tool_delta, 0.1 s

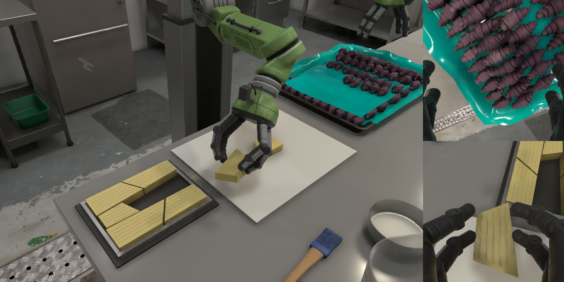R 49 457 547, -40 71 -58, -82 1 57, 39, tips 18 -28 147, 18 27 146, -18 30 147, -18 -30 147. L 585 409 1170, 1 100 -5, -98 0 -20, 126, tips 18 74 147, 18 -74 147, -18 -74 147, -18 74 147. Base. Camera 546, 0 60 80, 100 -1 0

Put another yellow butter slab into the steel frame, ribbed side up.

R538544536490501509500t500500500i500500500m500492498r500509498 L500500500500500500500 B500500500
